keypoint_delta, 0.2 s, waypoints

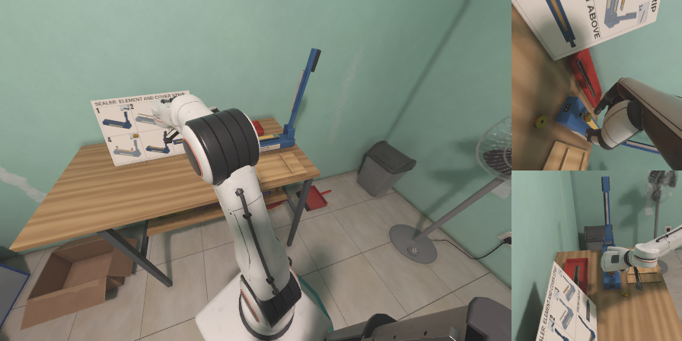R -142 448 703, 70 71 9, -10 -2 99, 22, tips 21 36 177, 21 97 178, 9 62 103, -15 58 92, -30 55 84. Base. Camera 566, 0 68 73, 100 0 0

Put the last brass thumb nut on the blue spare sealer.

R463530437501501523487499529t500499500i500499500m499500503r500499501l500500500 B499500500
